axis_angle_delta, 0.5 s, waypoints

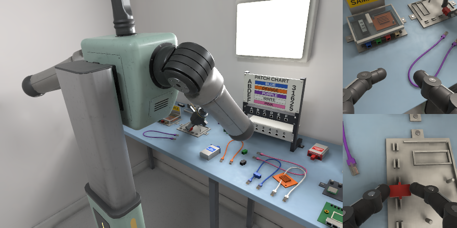R 502 163 41, 10 64 -76, 99 0 13, 24, tips 0 -22 145, 23 89 140, 0 20 146, -23 89 140. L 339 445 165, 62 -35 -70, -49 -87 0, 34, tips 0 27 145, 23 -100 131, 0 -25 147, -23 -100 131. Base. Camera -380 -638 660, 62 67 -40, 70 -70 -9

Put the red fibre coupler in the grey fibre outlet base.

right position: -0.1 0.0 -0.5; rotation: -0.32 -0.94 -0.10 0.7; gripper: 0.9; thumb: 0.0 0.4 -0.1; index: 0.0 0.0 0.0; middle: 0.0 -0.7 -0.2; ring: 0.0 0.0 0.0
left position: 0.0 0.0 0.0; gripper: 3.4; thumb: 0.0 0.0 0.0; index: 0.0 -0.3 -0.3; middle: 0.0 0.0 0.0; ring: 0.0 -0.3 -0.3
base: 0.0 0.0 0.0
